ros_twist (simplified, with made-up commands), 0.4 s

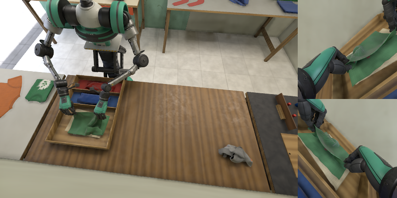R 584 -84 70, 30 14 -94, 88 34 33, 0, tips 14 44 124, 21 52 126, 2 47 125, -12 47 122, -27 49 109. L 595 112 70, 33 -4 -94, -93 18 -33, 0, tips 17 -41 125, 21 -50 125, 5 -46 125, -12 -47 122, -27 -48 110. Base. Camera 892 485 962, -48 -5 -88, -11 99 1

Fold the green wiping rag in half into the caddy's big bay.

right_twist: {linear: {x: 0.069, y: -0.001, z: 0.085}, angular: {x: 0.09, y: -0.05, z: 0.08}}
right_gripper: {position: 0.000}
right_thumb: {thumb_x: 0.000, thumb_y: 0.000, thumb_z: 0.000}
right_index: {index_x: 0.000, index_y: 0.000, index_z: 0.000}
right_middle: {middle_x: 0.000, middle_y: 0.000, middle_z: 0.000}
right_ring: {ring_x: 0.000, ring_y: 0.000, ring_z: 0.000}
right_little: {little_x: 0.000, little_y: 0.000, little_z: 0.000}
left_twist: {linear: {x: 0.065, y: 0.008, z: 0.084}, angular: {x: 0.09, y: -0.09, z: 0.36}}
left_gripper: {position: 0.000}
left_thumb: {thumb_x: 0.000, thumb_y: 0.000, thumb_z: 0.000}
left_index: {index_x: 0.000, index_y: 0.000, index_z: 0.000}
left_middle: {middle_x: 0.000, middle_y: 0.000, middle_z: 0.000}
left_ring: {ring_x: 0.000, ring_y: 0.000, ring_z: 0.000}
left_little: {little_x: 0.000, little_y: 0.000, little_z: 0.000}
cmd_vel: {linear: {x: 0.000, y: 0.000}, angular: {z: 0.000}}
